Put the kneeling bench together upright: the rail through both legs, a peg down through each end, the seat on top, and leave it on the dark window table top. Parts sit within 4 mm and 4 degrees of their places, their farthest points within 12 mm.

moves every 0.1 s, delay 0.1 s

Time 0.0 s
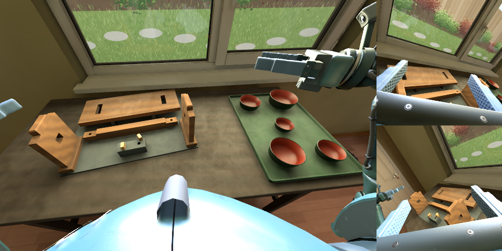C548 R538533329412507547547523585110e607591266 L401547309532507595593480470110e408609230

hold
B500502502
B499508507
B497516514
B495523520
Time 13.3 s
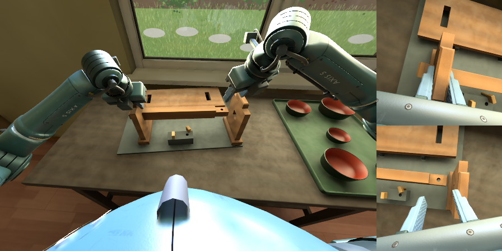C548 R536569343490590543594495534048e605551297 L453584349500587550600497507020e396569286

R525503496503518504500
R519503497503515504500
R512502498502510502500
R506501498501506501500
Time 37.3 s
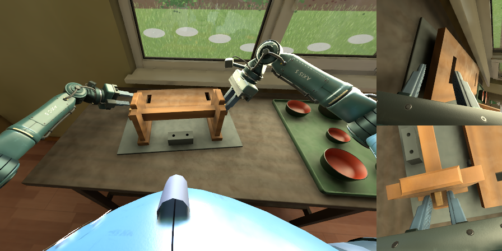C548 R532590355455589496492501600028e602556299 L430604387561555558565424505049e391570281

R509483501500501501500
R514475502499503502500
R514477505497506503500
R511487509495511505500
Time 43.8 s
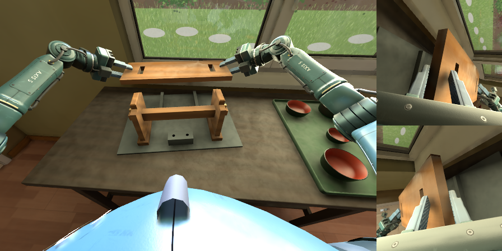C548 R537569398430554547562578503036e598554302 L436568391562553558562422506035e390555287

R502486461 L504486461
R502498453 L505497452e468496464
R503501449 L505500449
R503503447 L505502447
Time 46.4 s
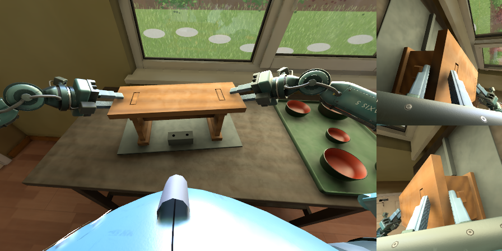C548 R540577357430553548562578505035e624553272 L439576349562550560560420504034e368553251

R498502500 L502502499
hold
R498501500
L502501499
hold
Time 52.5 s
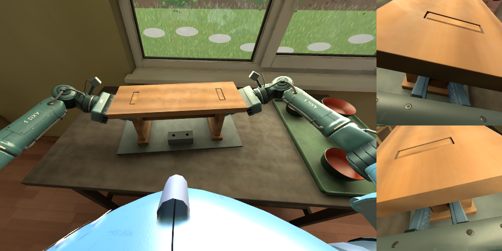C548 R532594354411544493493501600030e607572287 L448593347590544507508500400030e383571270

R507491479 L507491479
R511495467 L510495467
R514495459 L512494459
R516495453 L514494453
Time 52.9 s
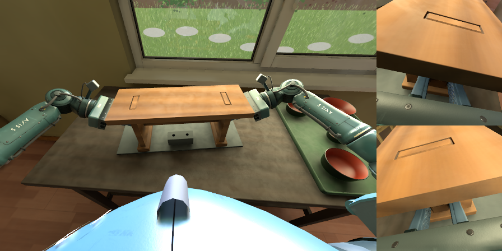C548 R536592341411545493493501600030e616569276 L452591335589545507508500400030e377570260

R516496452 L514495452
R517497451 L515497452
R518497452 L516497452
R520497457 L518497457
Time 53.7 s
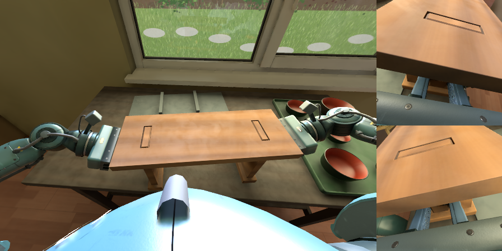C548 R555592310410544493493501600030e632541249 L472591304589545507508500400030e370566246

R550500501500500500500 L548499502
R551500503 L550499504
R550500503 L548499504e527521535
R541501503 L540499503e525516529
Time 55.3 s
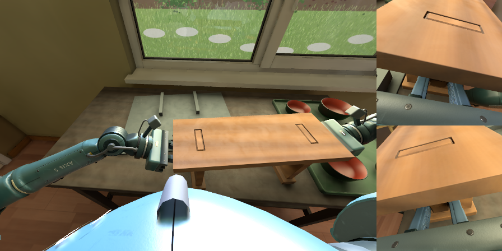C548 R585597312410543493492500600030e632539249 L502596306589544507507500400032e387581266

hold
hold
hold
R500502500
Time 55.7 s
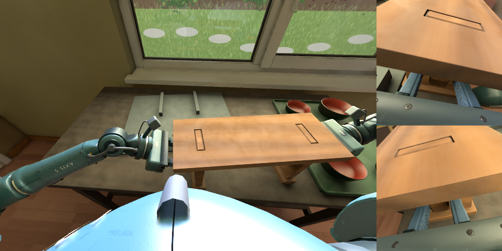C548 R585597312410544493492500600037e632539249 L501596306590544507507500400052e387582266

hold
hold
R501500500 L499499500
R507498500 L494498499
R514495501 L486495499
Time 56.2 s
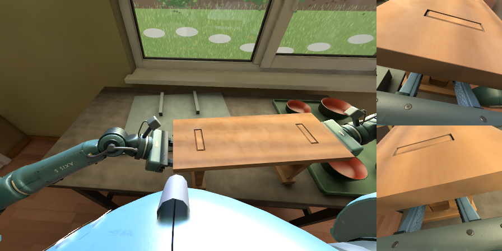C548 R585597312410544493492501600052e632539249 L501596306590544507507500400052e386581265

R525491502 L475492498
R534487503 L466488498
R535482502 L465481498
R531477502 L469476498
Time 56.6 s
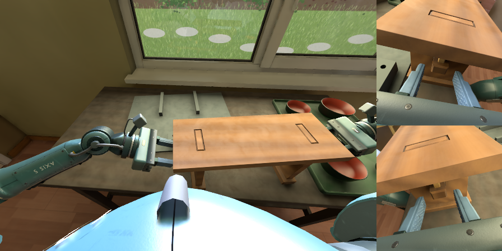C548 R597593313410544493493500600052e632539249 L490592305590544507508500400052e377574258

R524475502 L476475498
R517477501 L483477498
R509485501 L491485500
R503494500 L497493500
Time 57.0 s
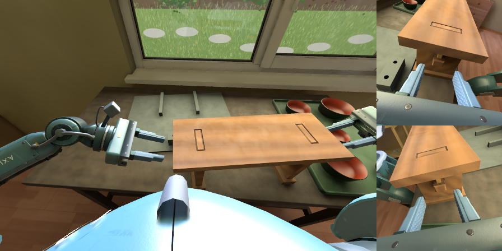C548 R606583314411544493493500600052e632538249 L480582304590544507508500400052e373567254

R501499500
hold
hold
hold
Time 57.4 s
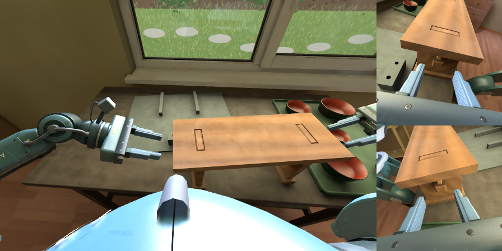C548 R607582313411544493492501600052e632538249 L480581304590544507507500400052e373567254

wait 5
L499500500
hold
hold
hold
hold
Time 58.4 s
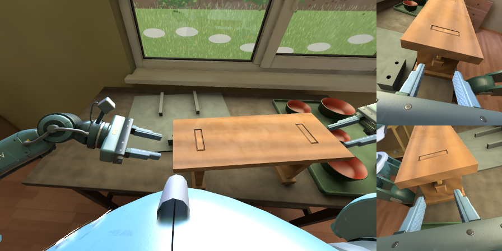C548 R607582313411544493492501600052e632538249 L480581304590544507507500400052e373567253

hold
hold
hold
hold
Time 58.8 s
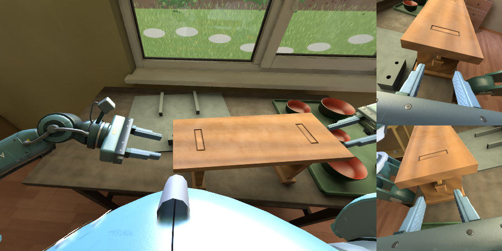C548 R607582313411544493492501600052e632538249 L480581304590544507507500400052e373567253

done
